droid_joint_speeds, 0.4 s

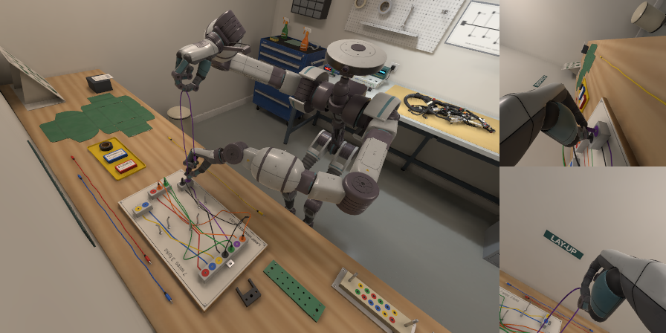R joints 140 52 -73 103 -120 77 -130, 828 -238 455, 42 0 -91, 91 0 42, 0, tips 25 57 133, 28 72 135, 9 56 79. L joints 114 16 -86 89 57 -33 -12, 835 -255 84, 60 -19 -78, 0 97 -24, 0, tips 19 -47 153, 25 -66 156, 8 -56 79. Torso joints 356. Base. Camera 1207 352 777, -59 -45 -67, -68 72 11

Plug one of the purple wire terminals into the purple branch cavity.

[0.00, 0.00, 0.00, 0.00, 0.00, 0.00, 0.00, 1.00, 0.000, 0.000, 0.000, 0.000, 0.000, 0.000, 0.000, 0.000, 0.000, -0.05, 0.01, 0.01, 0.00, -0.04, 0.05, 0.02, 1.00, 0.000, 0.000, 0.000, 0.000, 0.000, 0.000, 0.000, 0.000, 0.000, 0.000, 0.000, 0.000, 0.000]
